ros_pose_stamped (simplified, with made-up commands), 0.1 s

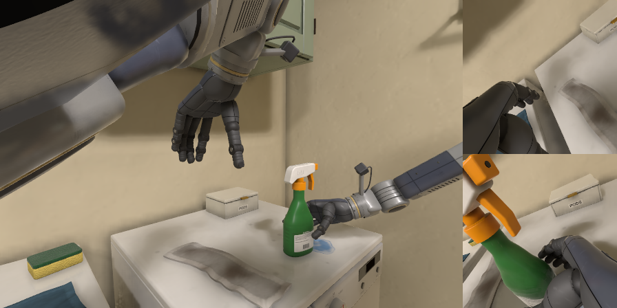R 588 -273 60, 15 89 -44, 99 -17 0, 80, tips 15 0 124, 21 94 125, 4 94 126, -12 95 122, -28 94 107. L 577 2 265, 0 0 -100, -100 0 0, 96, tips 15 12 123, 21 -106 124, 4 -106 125, -13 -107 122, -28 -104 102. Camera 253 243 310, 76 -65 -10, -65 -76 -2
right_pose: {position: {x: 0.5879, y: -0.2727, z: 0.0600}, orientation: {x: -0.647, y: -0.547, z: -0.405, w: 0.343}}
right_gripper: {position: 0.0797}
right_thumb: {thumb_x: 0.0148, thumb_y: -0.0004, thumb_z: 0.1240}
right_index: {index_x: 0.0209, index_y: 0.0941, index_z: 0.1252}
right_middle: {middle_x: 0.0039, middle_y: 0.0944, middle_z: 0.1257}
right_ring: {ring_x: -0.0124, ring_y: 0.0947, ring_z: 0.1216}
right_little: {little_x: -0.0275, little_y: 0.0941, little_z: 0.1074}
left_pose: {position: {x: 0.5766, y: 0.0025, z: 0.2646}, orientation: {x: 0.707, y: -0.707, z: -0.002, w: 0.000}}
left_gripper: {position: 0.0960}
left_thumb: {thumb_x: 0.0151, thumb_y: 0.0120, thumb_z: 0.1231}
left_index: {index_x: 0.0211, index_y: -0.1057, index_z: 0.1242}
left_middle: {middle_x: 0.0040, middle_y: -0.1062, middle_z: 0.1253}
left_ring: {ring_x: -0.0125, ring_y: -0.1069, ring_z: 0.1215}
left_little: {little_x: -0.0281, little_y: -0.1044, little_z: 0.1022}

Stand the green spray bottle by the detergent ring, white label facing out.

right_pose: {position: {x: 0.5879, y: -0.2715, z: 0.0600}, orientation: {x: -0.647, y: -0.547, z: -0.406, w: 0.343}}
right_gripper: {position: 0.0714}
right_thumb: {thumb_x: 0.0148, thumb_y: 0.0066, thumb_z: 0.1240}
right_index: {index_x: 0.0209, index_y: 0.0881, index_z: 0.1252}
right_middle: {middle_x: 0.0039, middle_y: 0.0904, middle_z: 0.1247}
right_ring: {ring_x: -0.0124, ring_y: 0.0897, ring_z: 0.1216}
right_little: {little_x: -0.0276, little_y: 0.0891, little_z: 0.1094}
left_pose: {position: {x: 0.5766, y: 0.0025, z: 0.2646}, orientation: {x: 0.707, y: -0.707, z: -0.001, w: 0.000}}
